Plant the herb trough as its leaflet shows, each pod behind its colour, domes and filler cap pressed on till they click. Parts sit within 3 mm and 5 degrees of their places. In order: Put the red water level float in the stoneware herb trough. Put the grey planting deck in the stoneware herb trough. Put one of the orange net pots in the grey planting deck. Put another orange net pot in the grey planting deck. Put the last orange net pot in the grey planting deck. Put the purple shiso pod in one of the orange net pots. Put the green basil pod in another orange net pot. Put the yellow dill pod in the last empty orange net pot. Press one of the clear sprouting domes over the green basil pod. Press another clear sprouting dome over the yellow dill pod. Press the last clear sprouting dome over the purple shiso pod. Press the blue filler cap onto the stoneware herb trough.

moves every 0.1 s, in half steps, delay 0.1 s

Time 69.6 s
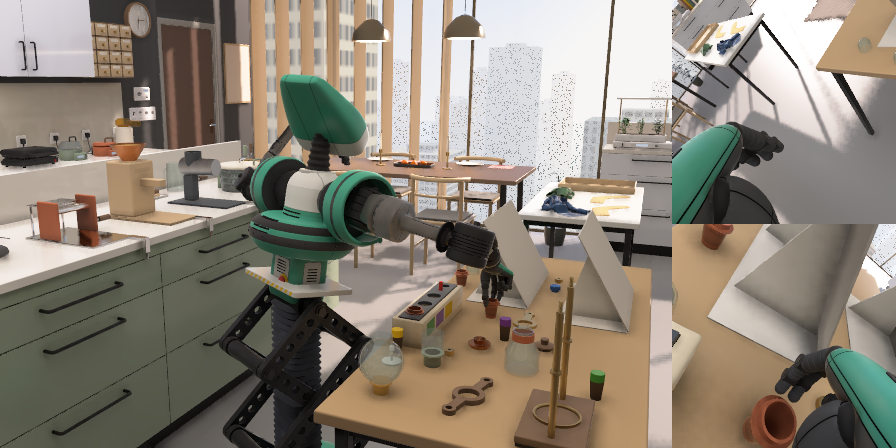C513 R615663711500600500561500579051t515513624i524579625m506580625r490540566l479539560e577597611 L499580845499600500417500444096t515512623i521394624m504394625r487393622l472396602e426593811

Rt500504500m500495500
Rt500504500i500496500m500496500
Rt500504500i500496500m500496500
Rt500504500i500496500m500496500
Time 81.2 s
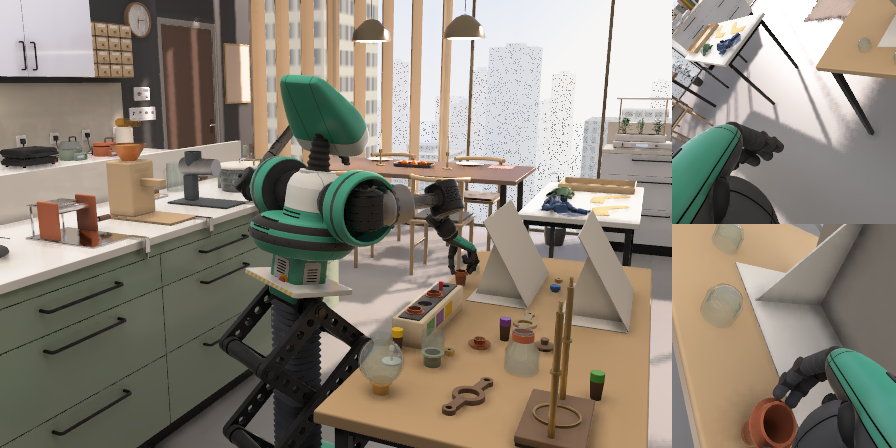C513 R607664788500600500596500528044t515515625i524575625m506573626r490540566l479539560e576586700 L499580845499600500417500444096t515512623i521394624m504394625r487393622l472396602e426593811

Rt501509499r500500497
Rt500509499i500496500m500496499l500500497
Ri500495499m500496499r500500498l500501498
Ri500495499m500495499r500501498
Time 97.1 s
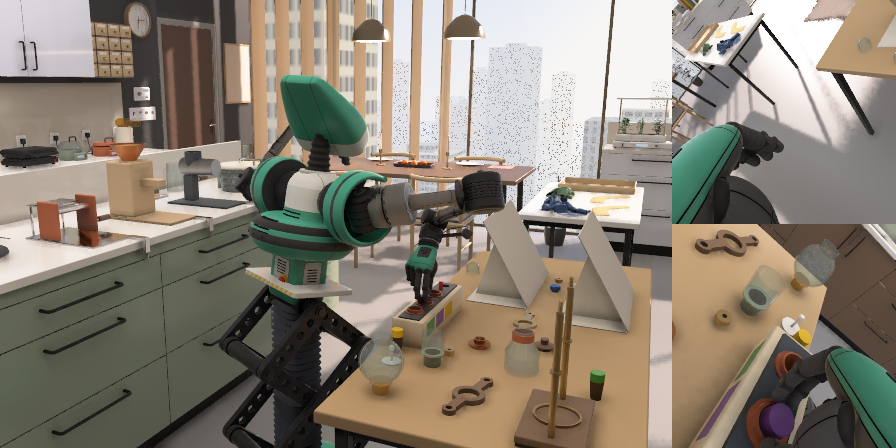C513 R563652685499600501457500410040t515520624i524574625m506575625r490541557l478541552e588572635 L499580845499600500417500444096t515512623i521394624m504394625r487393622l472396602e426593812

Rl501498504
Rr500500502l501499503
Rr500500502
R500496500r500500502
R502492500r500500502l500500502
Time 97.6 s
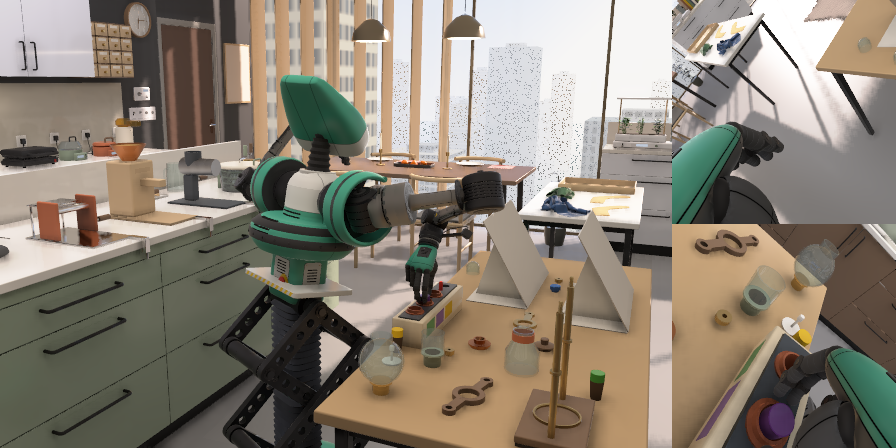C513 R563652685499600501457500410045t515516624i524577625m506577625r490541563l479539558e588572635 L499580845499600500417500444096t515512623i521394624m504394625r487393622l472396602e426593812

R510480494500498500500r500500502
R522470486500494500500r500500502
R550478472500484500500e486488464
R578492457500476500500
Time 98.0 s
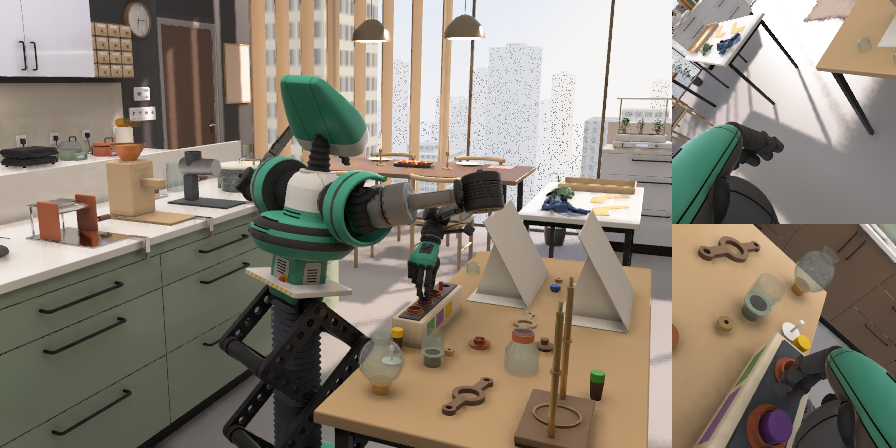C513 R568647682499600501462500408046t515516624i524577625m506577625r490541566l479539559e586570630 L499580845500600500417500444096t515512623i521394624m504394625r487393622l472396602e426593812

R593498449500474498500
R595500445500472498500
R595500445500472498500
R595500445498472498500
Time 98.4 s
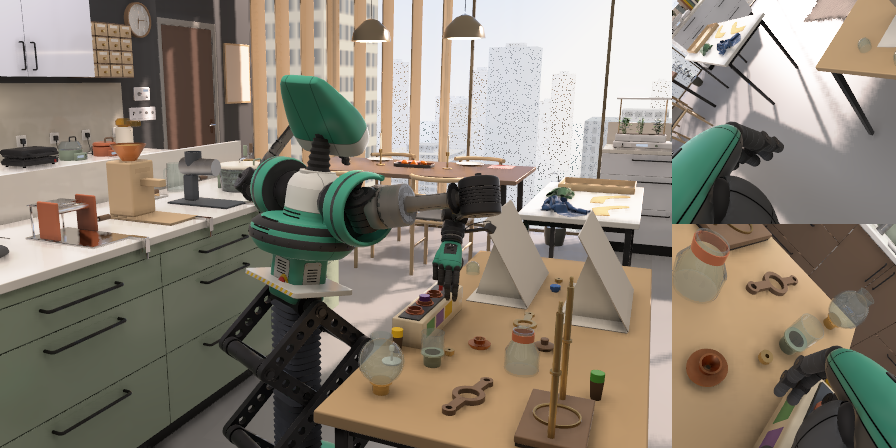C513 R585647672499600501478501402046t515516624i524577625m506577625r490541566l479539559e582573618 L499580845500600500417500444096t515512623i521394624m504394625r487393622l472396602e426593812

R595500445498472498500e478510460
R593500441498470498500e478518460
R591500437500470498500e474528454
R587500429500472498500e466538452
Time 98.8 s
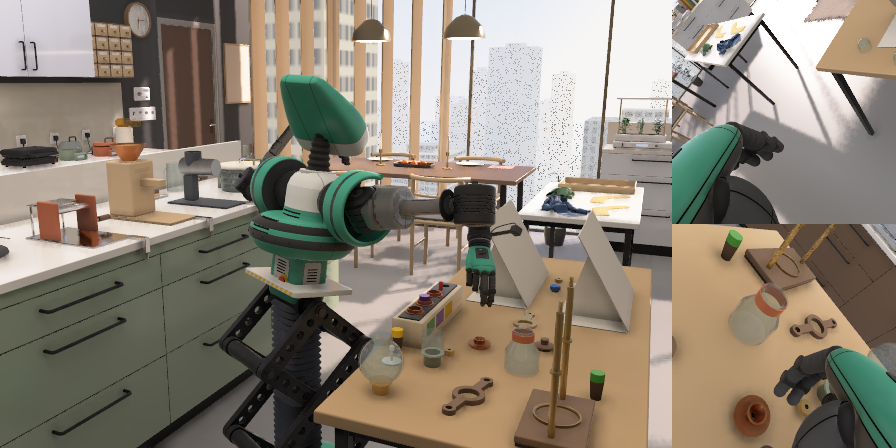C513 R604647661498600501498501400046t515516624i524577625m506577625r490541566l479539559e576577609 L499580845500600500417500444096t515512623i521394624m504394625r487393622l472396602e426594812

R581500423500472498500e460538452
R575500419498472496500e456536452
R567498413498472496500
R561500407500470498500
